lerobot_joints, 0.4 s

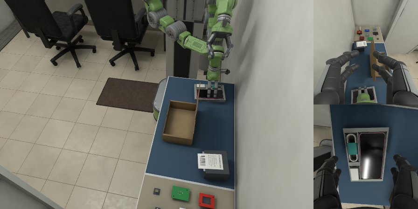R joints -53 24 49 26 43 -122 86, 409 250 69, -1 3 -100, 99 16 0, 126, tips 18 -74 147, 18 74 146, -18 74 147, -18 -74 146. L joints 10 -15 82 95 137 137 -145, 537 245 411, 82 0 -58, 0 -100 0, 32, tips 19 24 147, 18 -24 147, -18 -24 147, -18 24 147. Torso joints 686. Base. Camera 1382 196 1091, -59 -18 -79, -24 97 -5
{"right_j1.pos": -53.1, "right_j2.pos": 24.3, "right_j3.pos": 49.1, "right_j4.pos": 26.4, "right_j5.pos": 43.5, "right_j6.pos": -121.8, "right_j7.pos": 86.1, "right_grip.pos": 100, "right_thumb_x.pos": 18.4, "right_thumb_y.pos": -74.4, "right_thumb_z.pos": 146.5, "right_index_x.pos": 18.4, "right_index_y.pos": 74.3, "right_index_z.pos": 146.3, "right_middle_x.pos": -18.4, "right_middle_y.pos": 74.0, "right_middle_z.pos": 146.7, "right_ring_x.pos": -18.4, "right_ring_y.pos": -73.6, "right_ring_z.pos": 146.2, "left_j1.pos": 10.4, "left_j2.pos": -15.2, "left_j3.pos": 82.5, "left_j4.pos": 94.7, "left_j5.pos": 137.3, "left_j6.pos": 136.9, "left_j7.pos": -145.1, "left_grip.pos": 25, "left_thumb_x.pos": 18.5, "left_thumb_y.pos": 23.7, "left_thumb_z.pos": 146.6, "left_index_x.pos": 18.4, "left_index_y.pos": -23.8, "left_index_z.pos": 146.8, "left_middle_x.pos": -18.4, "left_middle_y.pos": -23.6, "left_middle_z.pos": 146.7, "left_ring_x.pos": -18.4, "left_ring_y.pos": 23.9, "left_ring_z.pos": 146.7, "t1.pos": 685.6, "forward.pos": 0.0, "left.pos": 0.0, "turn_left.pos": 0.0}

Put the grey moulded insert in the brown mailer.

{"right_j1.pos": -53.3, "right_j2.pos": 26.7, "right_j3.pos": 47.5, "right_j4.pos": 24.5, "right_j5.pos": 42.6, "right_j6.pos": -122.6, "right_j7.pos": 86.6, "right_grip.pos": 100, "right_thumb_x.pos": 18.4, "right_thumb_y.pos": -74.3, "right_thumb_z.pos": 146.5, "right_index_x.pos": 18.4, "right_index_y.pos": 74.3, "right_index_z.pos": 146.4, "right_middle_x.pos": -18.4, "right_middle_y.pos": 74.4, "right_middle_z.pos": 146.3, "right_ring_x.pos": -18.4, "right_ring_y.pos": -73.5, "right_ring_z.pos": 146.2, "left_j1.pos": 10.4, "left_j2.pos": -15.2, "left_j3.pos": 82.5, "left_j4.pos": 94.7, "left_j5.pos": 137.2, "left_j6.pos": 136.9, "left_j7.pos": -145.1, "left_grip.pos": 25, "left_thumb_x.pos": 18.5, "left_thumb_y.pos": 24.0, "left_thumb_z.pos": 146.7, "left_index_x.pos": 18.4, "left_index_y.pos": -24.1, "left_index_z.pos": 146.9, "left_middle_x.pos": -18.4, "left_middle_y.pos": -23.9, "left_middle_z.pos": 146.8, "left_ring_x.pos": -18.4, "left_ring_y.pos": 24.2, "left_ring_z.pos": 146.8, "t1.pos": 685.6, "forward.pos": 0.0, "left.pos": 0.1, "turn_left.pos": 0.0}
